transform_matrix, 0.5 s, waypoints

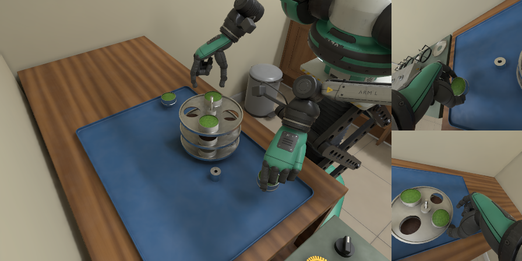R 495 -91 989, 9 20 -98, 90 -43 -1, 42, tips 15 8 125, 15 85 126, 7 43 74, -10 40 65, -22 39 59. L 493 211 898, -1 0 -100, -84 -54 0, 30, tips 15 -15 124, 15 -78 125, 6 -44 67, -9 -40 59, -21 -40 54. Camera 814 461 1410, -32 -64 -69, -89 45 -1
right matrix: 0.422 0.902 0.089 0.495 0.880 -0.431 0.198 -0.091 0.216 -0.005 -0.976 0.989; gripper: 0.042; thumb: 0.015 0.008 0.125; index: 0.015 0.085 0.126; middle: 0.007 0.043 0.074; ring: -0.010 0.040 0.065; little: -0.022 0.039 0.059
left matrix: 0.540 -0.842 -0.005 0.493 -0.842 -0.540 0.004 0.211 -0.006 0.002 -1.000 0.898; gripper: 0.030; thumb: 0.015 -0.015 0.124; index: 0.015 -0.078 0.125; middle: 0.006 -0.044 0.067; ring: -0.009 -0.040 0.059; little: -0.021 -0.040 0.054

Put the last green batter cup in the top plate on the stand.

right matrix: -0.070 0.997 -0.016 0.518 0.993 0.071 0.099 -0.193 0.100 -0.009 -0.995 0.964; index: 0.015 0.086 0.126; middle: 0.007 0.043 0.075
left matrix: 0.675 -0.738 -0.009 0.491 -0.738 -0.675 0.010 0.132 -0.013 0.000 -1.000 1.000; gripper: 0.016; thumb: 0.016 -0.034 0.121; index: 0.017 -0.060 0.122; middle: 0.006 -0.044 0.063; ring: -0.010 -0.041 0.057; little: -0.021 -0.041 0.052
